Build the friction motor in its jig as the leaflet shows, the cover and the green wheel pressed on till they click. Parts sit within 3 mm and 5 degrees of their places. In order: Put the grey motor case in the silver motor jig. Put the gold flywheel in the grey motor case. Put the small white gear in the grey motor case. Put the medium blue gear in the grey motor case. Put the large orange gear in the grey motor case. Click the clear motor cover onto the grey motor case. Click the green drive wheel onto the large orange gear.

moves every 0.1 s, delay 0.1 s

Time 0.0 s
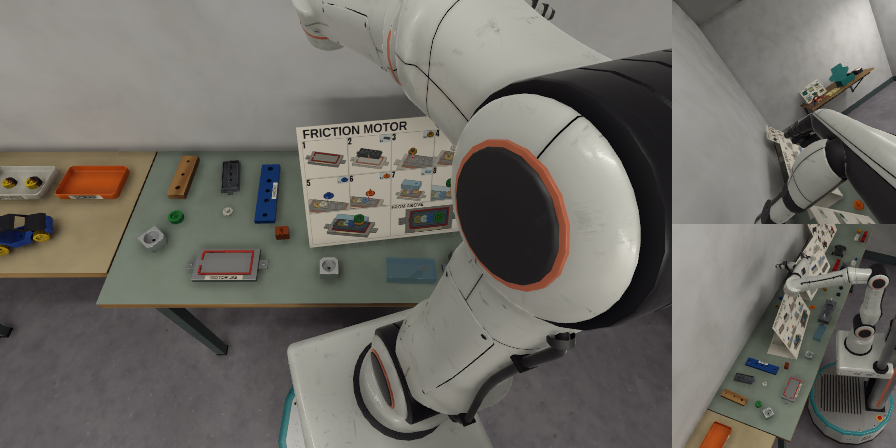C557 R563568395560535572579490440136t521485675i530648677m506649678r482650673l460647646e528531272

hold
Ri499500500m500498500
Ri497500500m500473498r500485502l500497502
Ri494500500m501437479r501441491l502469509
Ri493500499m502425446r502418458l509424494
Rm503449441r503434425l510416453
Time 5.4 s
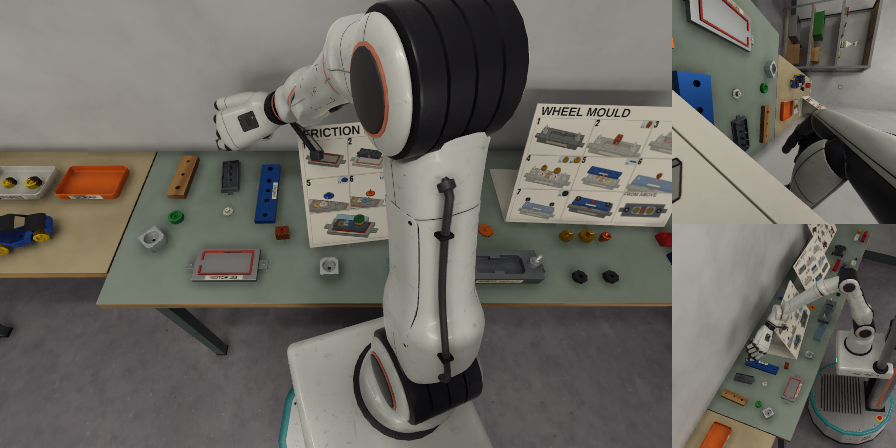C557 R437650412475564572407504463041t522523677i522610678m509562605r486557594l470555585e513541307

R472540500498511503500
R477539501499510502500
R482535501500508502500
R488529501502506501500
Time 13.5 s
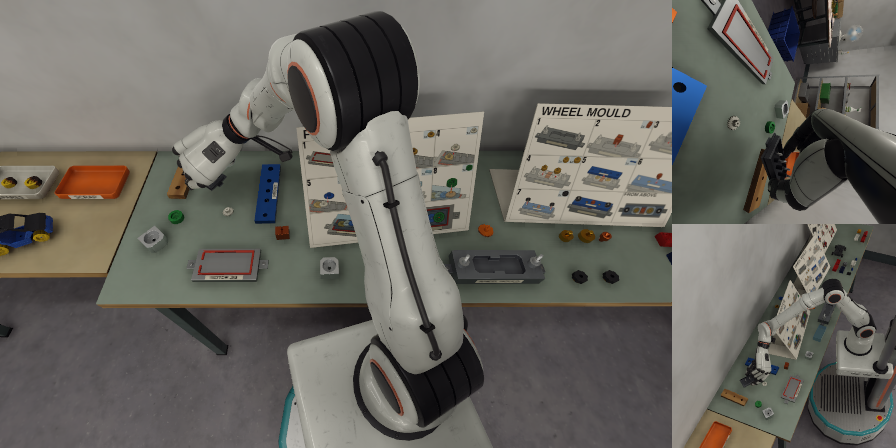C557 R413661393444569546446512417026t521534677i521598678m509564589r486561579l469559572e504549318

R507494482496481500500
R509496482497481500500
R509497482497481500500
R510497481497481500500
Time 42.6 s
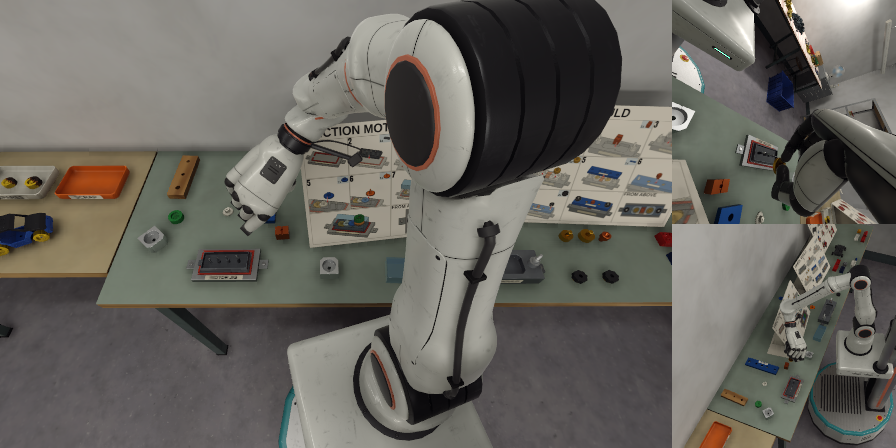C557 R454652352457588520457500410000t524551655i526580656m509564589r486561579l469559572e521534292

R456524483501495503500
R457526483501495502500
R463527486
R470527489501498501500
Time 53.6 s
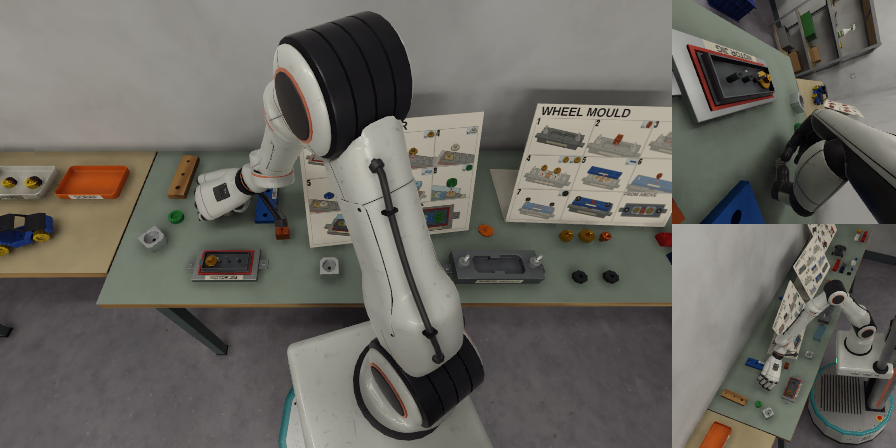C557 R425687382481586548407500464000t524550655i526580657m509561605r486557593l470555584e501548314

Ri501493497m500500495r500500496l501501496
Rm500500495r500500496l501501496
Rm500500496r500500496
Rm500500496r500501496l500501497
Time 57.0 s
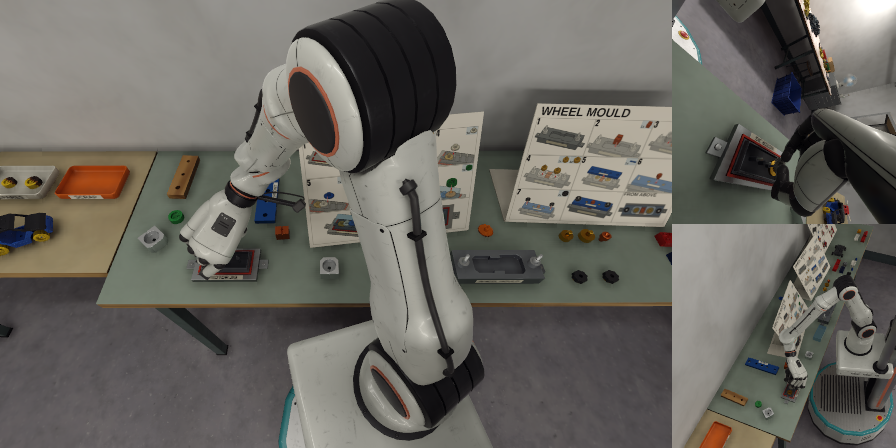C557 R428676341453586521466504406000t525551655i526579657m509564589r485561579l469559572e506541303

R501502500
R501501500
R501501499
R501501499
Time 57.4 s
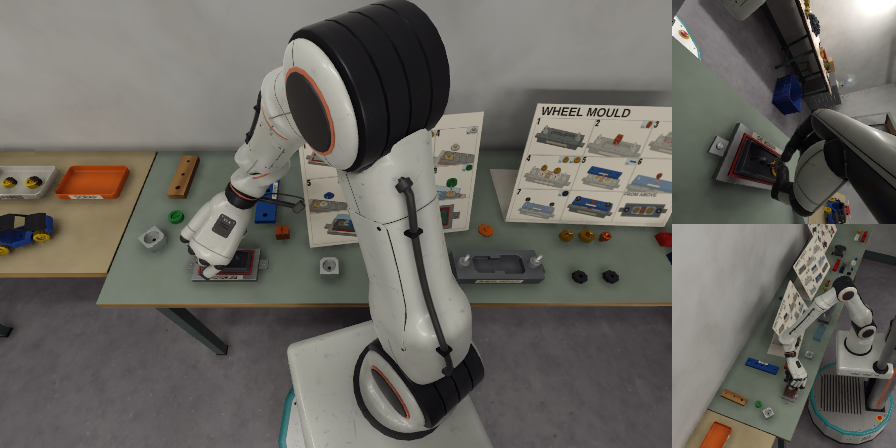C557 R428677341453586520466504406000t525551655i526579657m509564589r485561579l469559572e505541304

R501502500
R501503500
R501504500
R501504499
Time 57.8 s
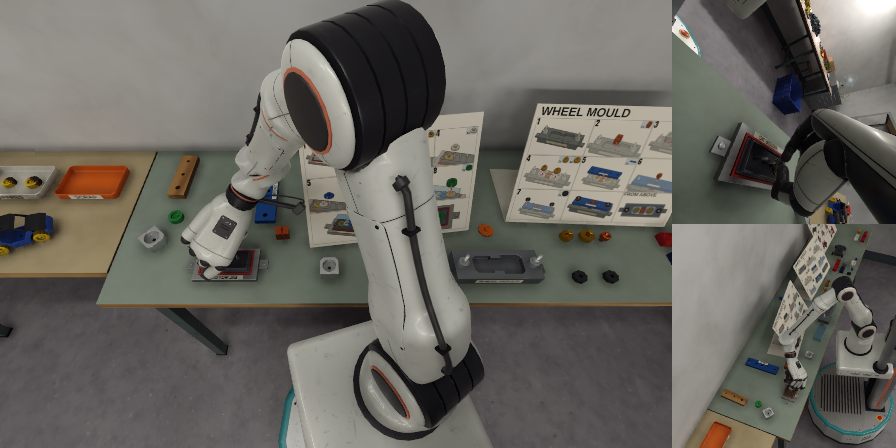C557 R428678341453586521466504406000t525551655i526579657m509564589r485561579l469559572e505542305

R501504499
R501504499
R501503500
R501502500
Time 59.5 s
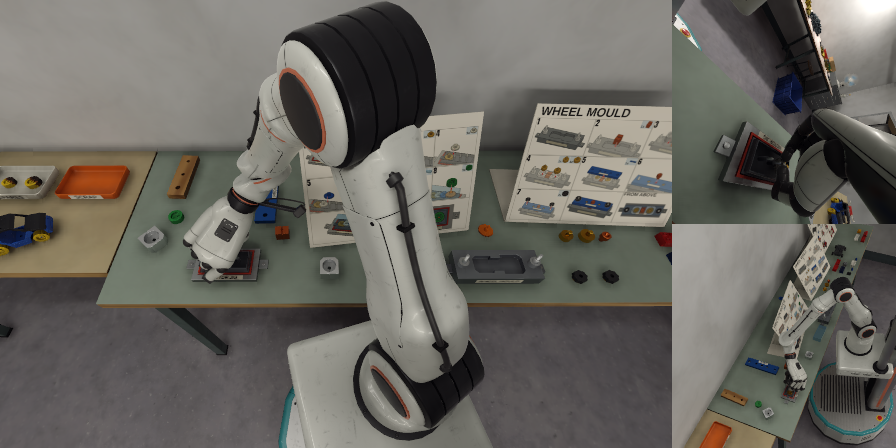C557 R428681341453586521466504406001t524550655i526580657m509564589r485561579l469559572e504543306

Rt500492500i498510500m500499508r500499505l500498505
Rt500495500m500499508r501496507l501496506
Rm500500509r500498508l501498507
R501499499m499500508r500499506l501500505
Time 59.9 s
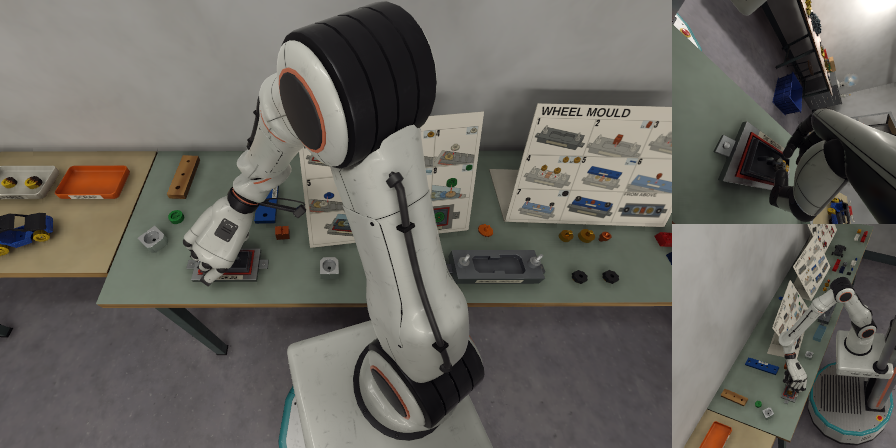C557 R428681341453586521466504406013t524542655i524591657m509562597r486558585l469556577e504543306

Ri500500499r500501505l500501504
Rr500500503l501500503
Rm500500502r500500503
hold
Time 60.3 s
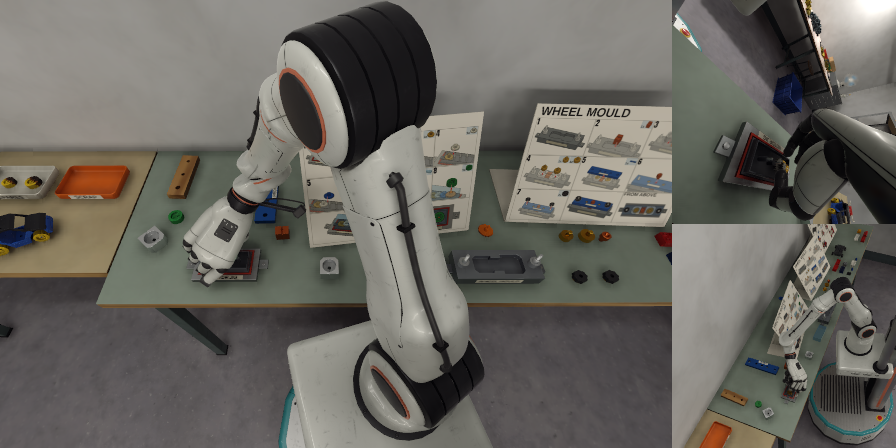C557 R428681341453586521466504406013t524542655i524592656m508562604r486557593l470555584e504543306

R501497500
R502490500499500501500
R505480501499500502500
R510471503498501502500
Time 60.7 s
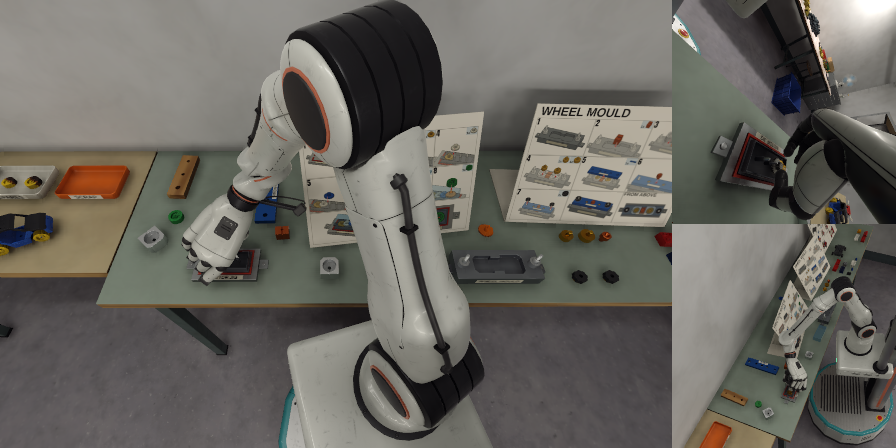C557 R428678341452586520466503406013t524542655i524592656m509562605r486557594l470555584e504542306

R516465506496502502500
R524460509496503501500
R530460512497504500500
R536462514497506498500
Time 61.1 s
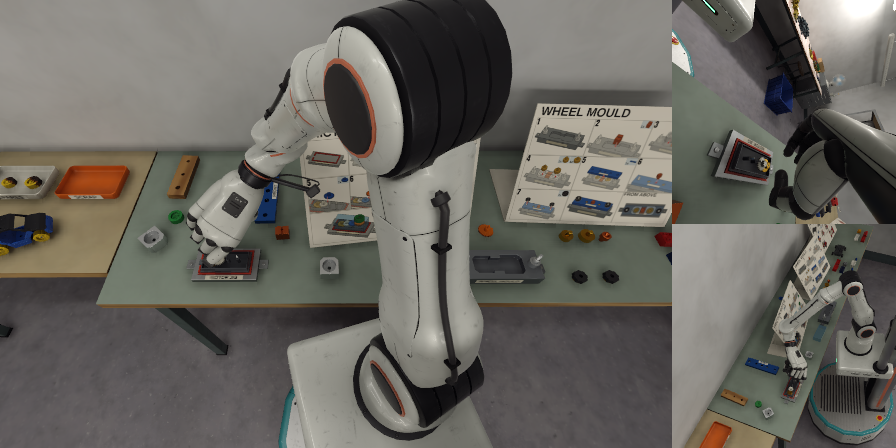C557 R438659345451585518461497408013t524542655i524592656m509562605r486557594l470555584e515536296

R539468516497507497500
R541471518498508496500
R543473520499509495500
R543475520499510494500
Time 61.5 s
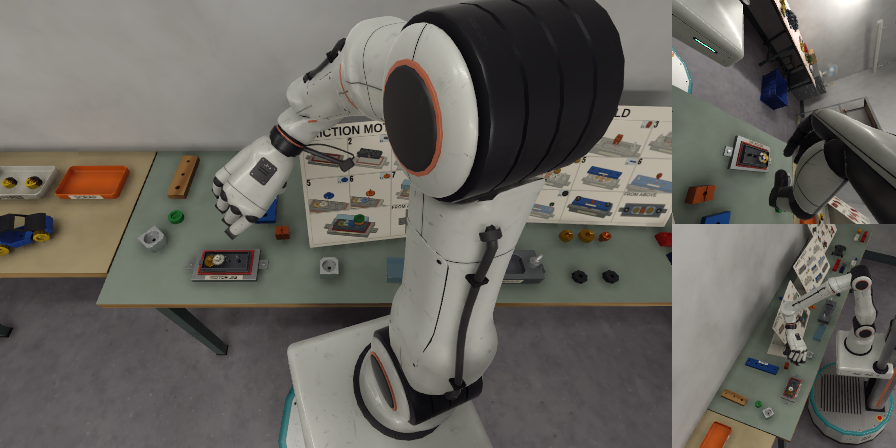C557 R453648352456587520452496413013t524542655i524592656m509562605r486557594l470555584e521534290

R543476520499510494500
R543476522500511494500
R543477522501512494500
R543478522501513494500
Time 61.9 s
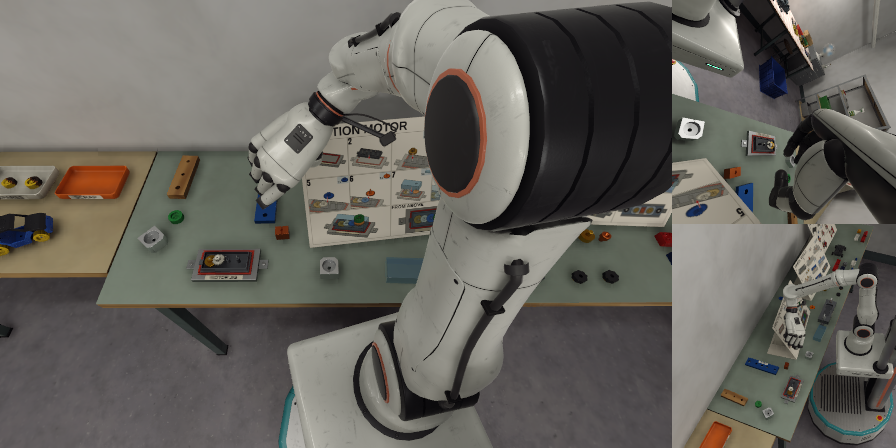C557 R475636363467591527436500423013t524542655i524592656m509562605r486557594l470555584e527532282

R542478523501514495500
R543478524502515495500
R543480524502515495500
R543482525502515496500
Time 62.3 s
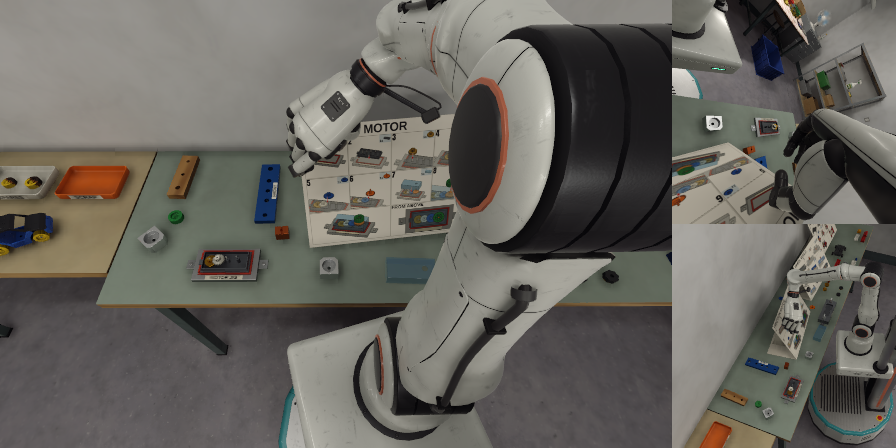C557 R492628372478592533423504436013t524542655i524592656m509562605r486557594l470555584e528532278

R542483525503516497500
R543483527503517497500
R543485527503517497500
R544487528503517498500
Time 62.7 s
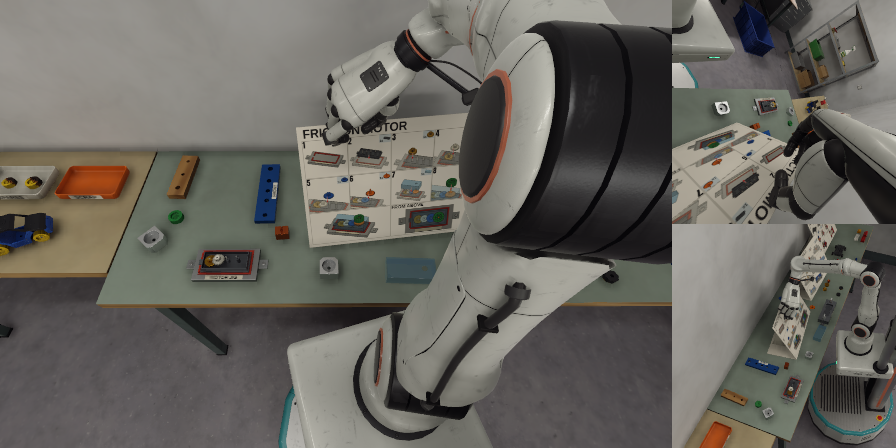C557 R511620384489591540410508457013t524542655i524592656m509562605r486557594l470555584e530532278

R544490528503517499500
R544493528504517500500
R544495529504517500500
R545499529504517500500
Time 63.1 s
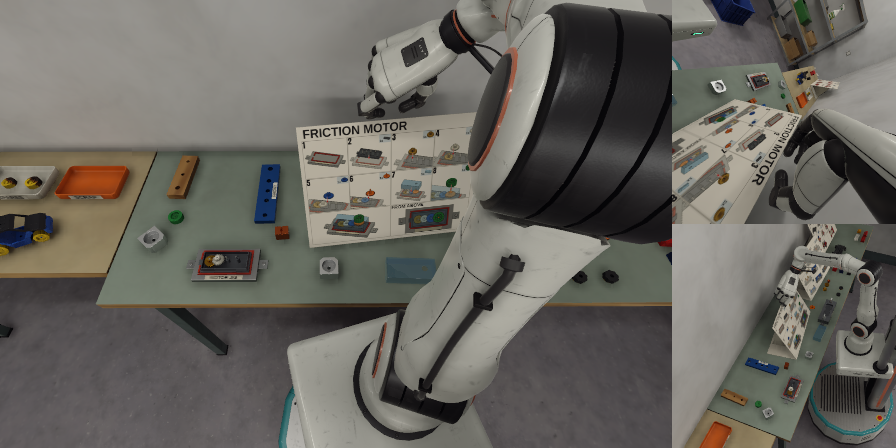C557 R533616398501589545402509484013t524542655i524592656m509562605r486557594l470555584e533532283

R546502529504517501500
R546506528504517501500
R546509527504516502500
R545512525504516502500
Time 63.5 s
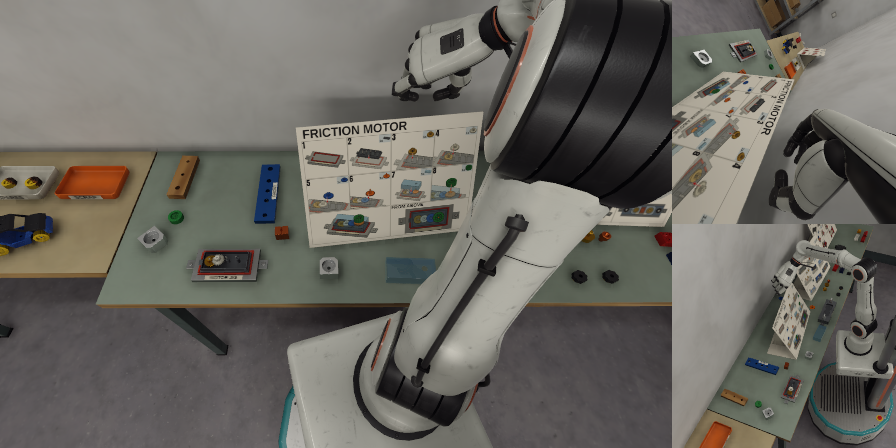C557 R554618411509588547401505509013t524542655i524592656m509562605r486557594l470555584e538534291

R545515525504517503500
R545519523504517504500
R544522520504517504500
R542526517504518505500
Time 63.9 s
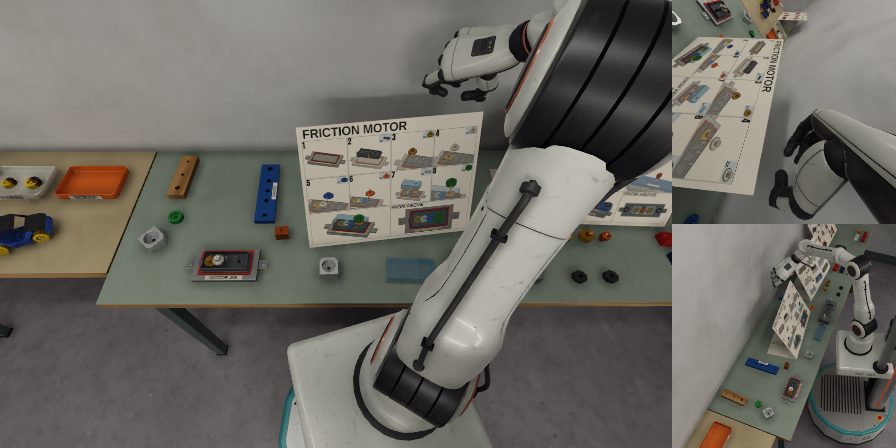C557 R571625420514587548405498531013t524542655i524592656m509562605r486557594l470555584e544537297

R539529515504518505500
R537535513503518505500
R533540510502517504500
R526545506502514502500
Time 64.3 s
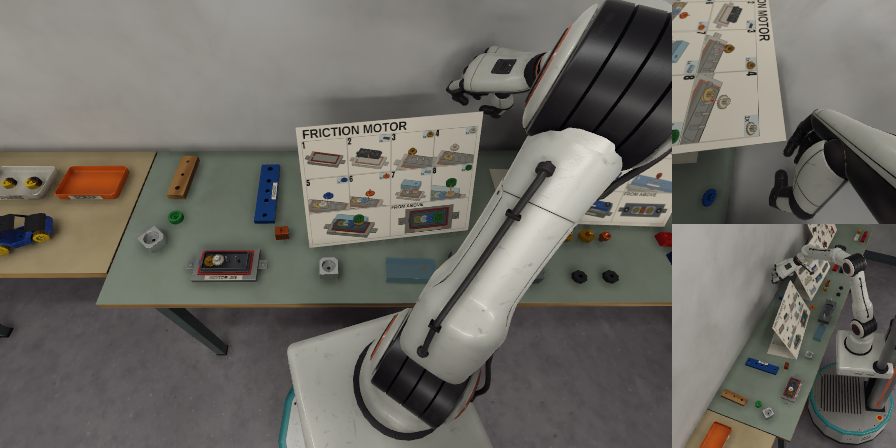C557 R589639426518587546417489554013t524542655i524592656m509562605r486557594l470555584e552542304

R520549503501511500500
R513552500500508497500
R507552499499505494500
R501549498499502493500
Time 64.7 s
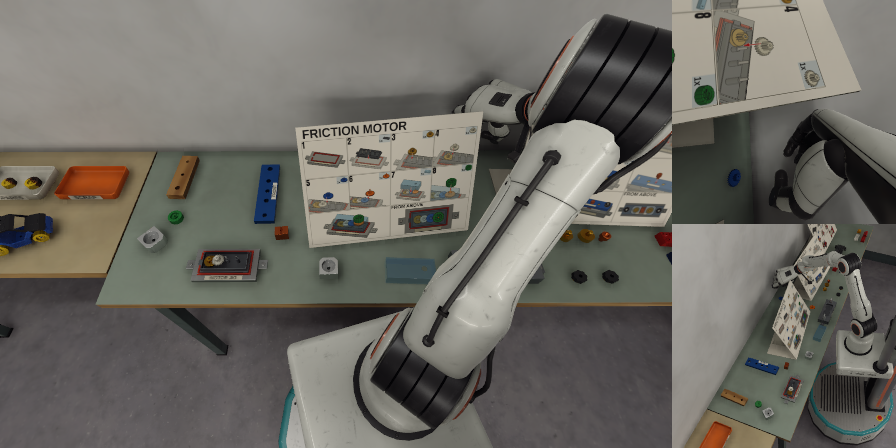C557 R597661427525587543426489566013t524542655i524592656m509562605r486557594l470555584e558547311

R500543498499501492500
R501536498499500493500
R502527499500500494500
R501519500500500496500
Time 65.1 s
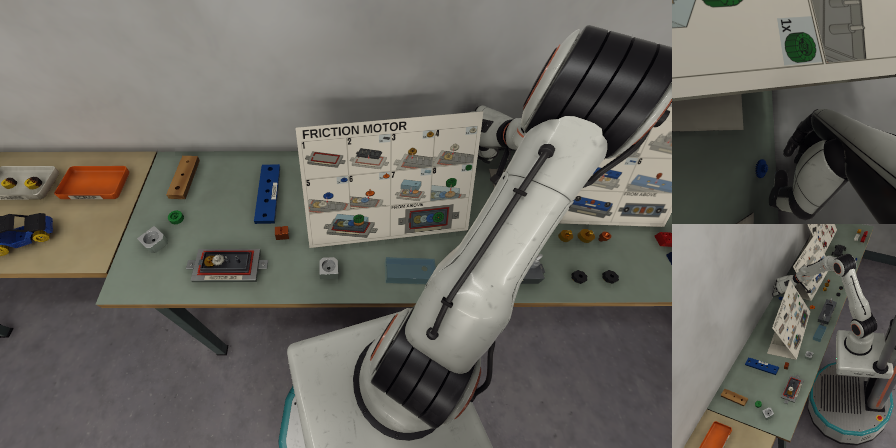C557 R599678427534585541426498567013t524542655i524592656m509562605r486557594l470555584e561552317

R500511500
R500504499500500499500
hold
R499499499
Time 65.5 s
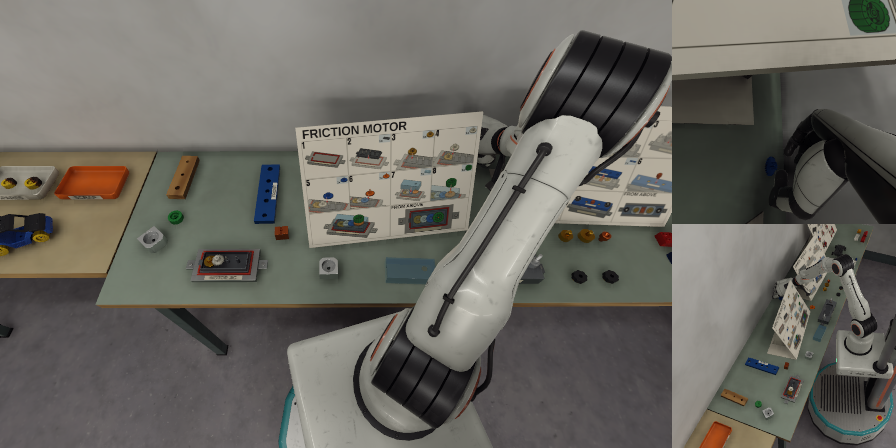C557 R599682427536584541426500567013t524542655i524592656m509562605r486557594l470555584e562555320

hold
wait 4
R499499499
R498499499
hold
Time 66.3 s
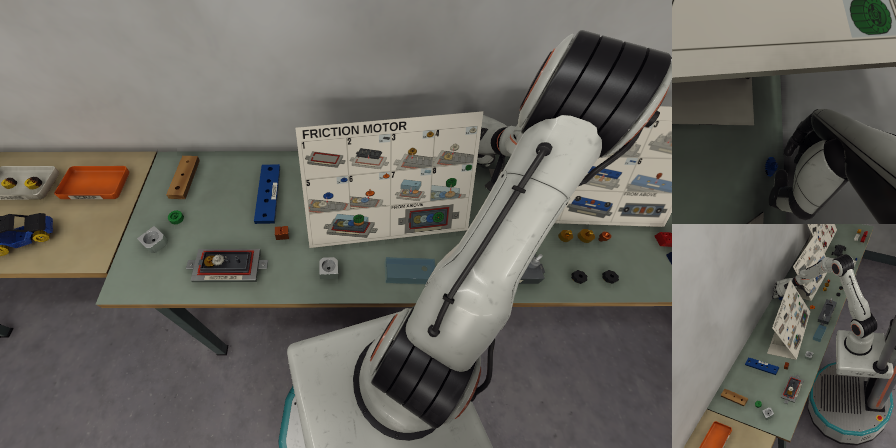C557 R599683427536584541426500567013t524542655i524592656m509562605r486557594l470555584e562555320

hold
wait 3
R501504498t500505500i500495500
R502509498
R502510499t500499500i500499500
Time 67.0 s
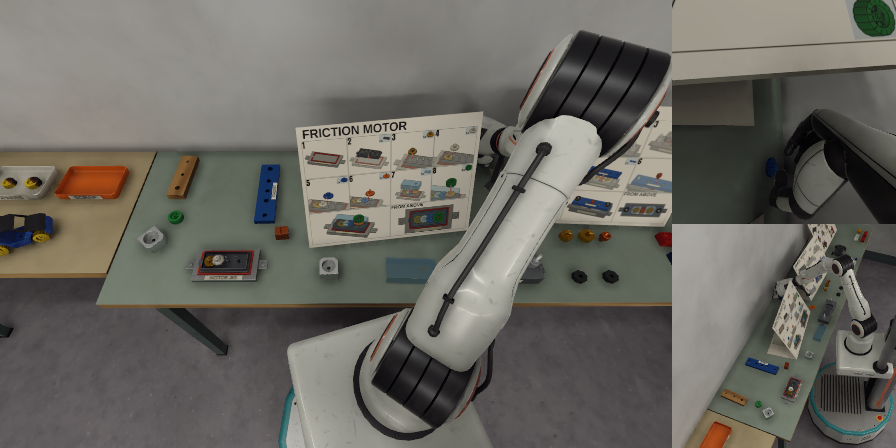C557 R599683427536584541426500567011t524543655i524591657m509562605r486557594l470555584e562555320

R500507500t500501499i500498499m500500499r500500499l500500499
R500502499501500499500t500500499i500498500m500500501r500499500l500500501
R499499499t500500499i500498499m500501500l500500501
R499499499t501502499i501496499m500500498r500500498l500501498
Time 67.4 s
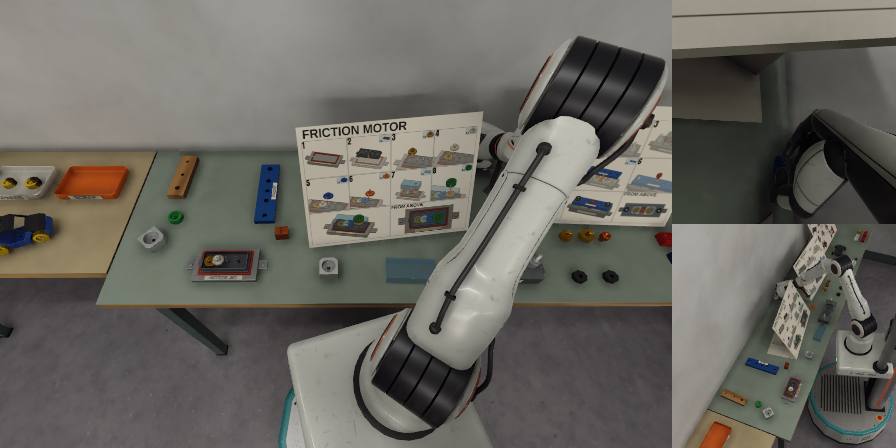C557 R600687427537584541426500567007t524546654i525588657m509561605r486557594l470555585e563557321

Rt501500500i500499499m500501500r500501500l501500500
Rt500501501i500499501m500500501r500500501
Rt499504501i500496501l500500501
hold
Rt500504500i501495500
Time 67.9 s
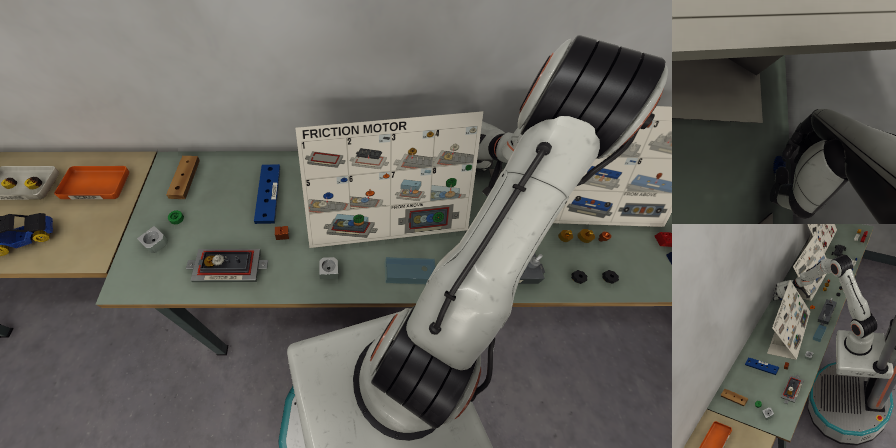C557 R600687427537583541426500567005t524547655i525586657m509562605r486557594l470555585e563557322

Rt501503500i501495500
Rt500503500i500495500
Rt500499500i500498500
Rt500501498i500498498r500500499l501500499
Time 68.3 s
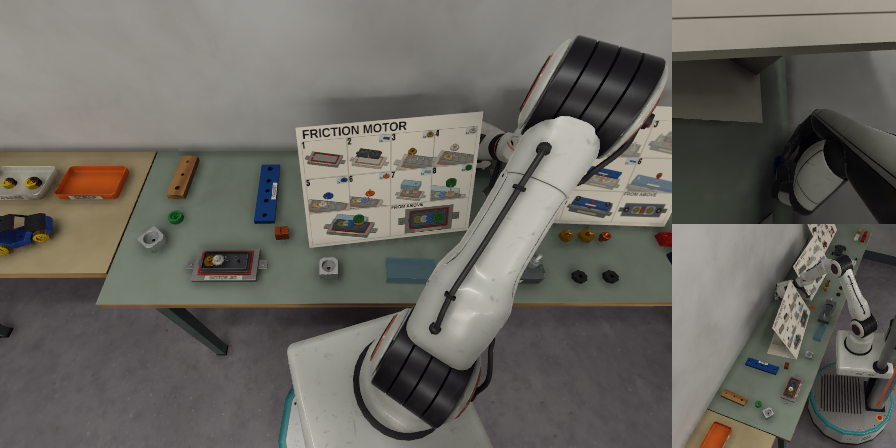C557 R600687427537583541426500567000t524551655i526580658m509562605r486557594l469556585e563557322

Rt501504498i501496497m500500496r500500496l501500497
Rt501506497i501494497l501501496
Rm500500495r500500496l501501496
Rt501507497m500500495r500500496l501501496
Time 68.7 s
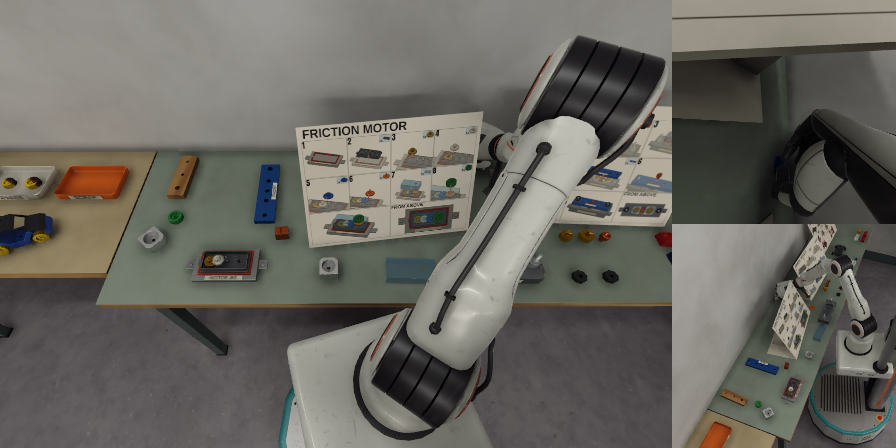C557 R600687427537583541426500567000t524550654i526580657m509562602r486557591l470556582e563557322

Rr500500496
Rm500500496r500501496l500501497
Rm500500496r500501496l500501497
R500497499
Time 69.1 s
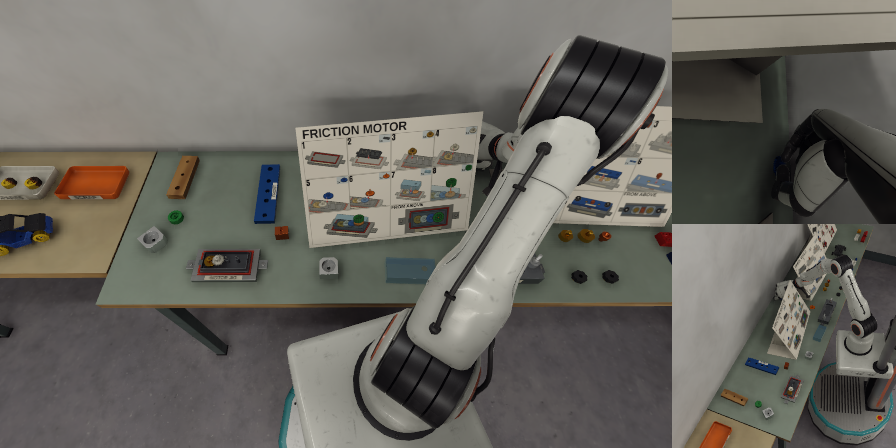C557 R600687427537583541426500567000t524551655i526579657m509562596r486557586l470557577e563557322

R499491499500499501500m500500496r499501496l500501497
R497482498
R496472498499497502500i501493497m500501497r499502498l500501498
R495463499499496503500
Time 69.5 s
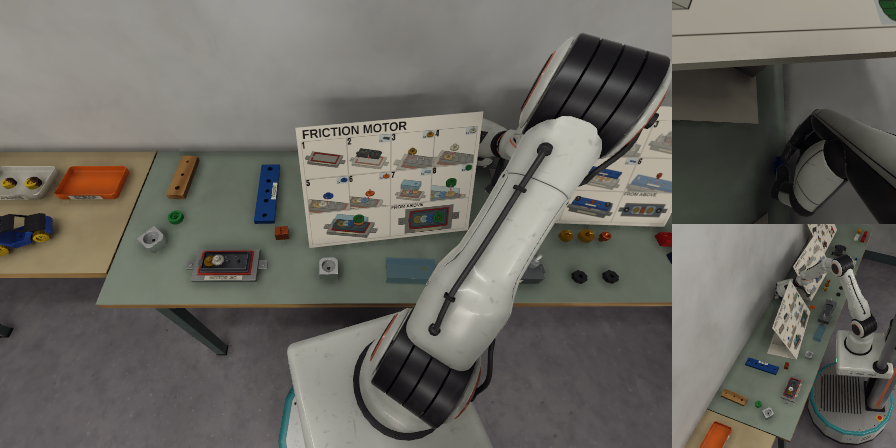C557 R599683427536584541425499566000t524551655i526579657m509562591r486558581l469559573e562555320

R497455500500496503500m500502498r500502499
R497449501501495503500
R495445500502494503500
R492447498501494503500
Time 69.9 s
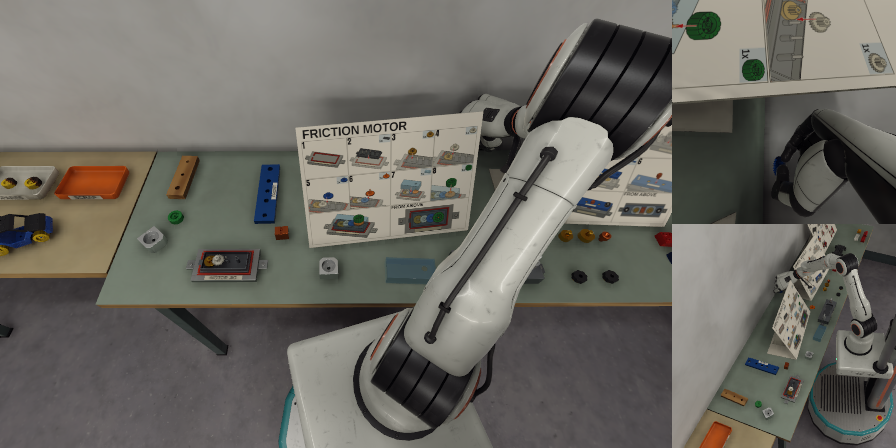C557 R597662427528585545420495560000t524550655i526579657m509564589r486560580l469559573e558547311

R487449497501492502500
R481452494500490500500
R474455491500488498500
R469458488499486497500
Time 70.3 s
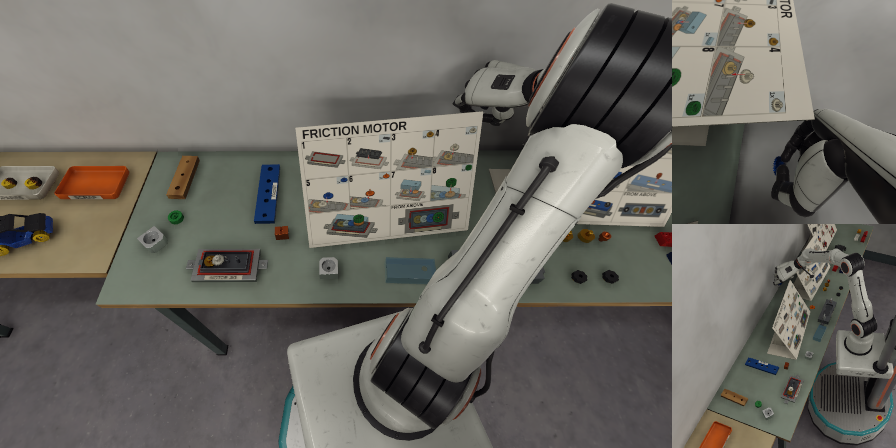C557 R591642426522584549414493551000t524550655i526579657m509564589r486560580l469559573e554543306

R465463484499484497500
R462468481499483497500
R459473478498482497500
R458476477498482498500
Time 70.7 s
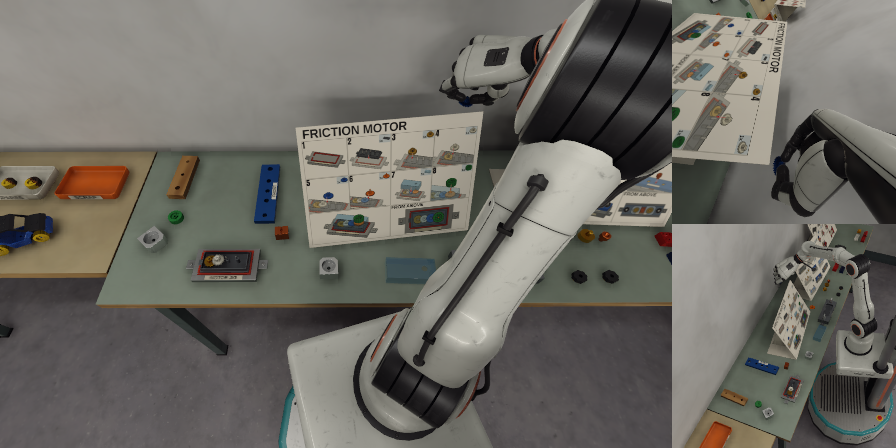C557 R576626420515583553405499530000t524551655i526579657m509564589r486560580l469559573e546537298

R457480475498482498500
R458484474498482498500
R457487473498482499500
R456490473498482499500
